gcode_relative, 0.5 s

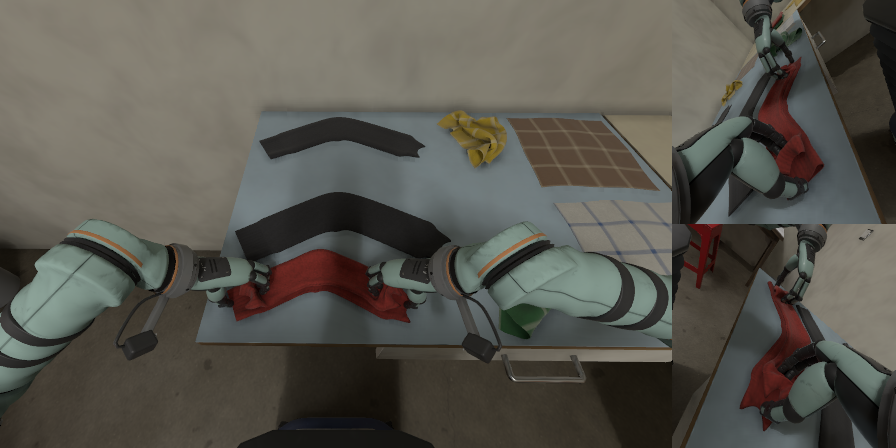R 385 -91 141, 1 0 -100, 47 88 0, 39, tips 13 13 105, 18 65 105, 3 65 105. L 388 145 141, 1 0 -100, -46 89 -1, 40, tips 12 -13 105, 17 -66 105, 3 -66 105. Base. Head 0 38. Camera 225 0 568, 58 0 -82, 0 -100 0

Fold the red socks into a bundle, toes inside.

T1 G91 G1 X2.7 Y4.4 Z-0.4 A0.0 B0.0 C0.0 S0.0
T1 M100 (thumb) 3.8 35.8 -11.7
T1 M100 (index) -1.1 -24.1 -6.1
T1 M100 (middle) 0.2 -13.9 -3.5
T2 G91 G1 X3.0 Y-4.2 Z-0.4 A0.0 B0.0 C0.0 S29.9
T2 M100 (thumb) 0.5 -5.9 -0.7
T2 M100 (index) -0.3 6.9 -0.3
T2 M100 (middle) -0.1 6.0 -0.8
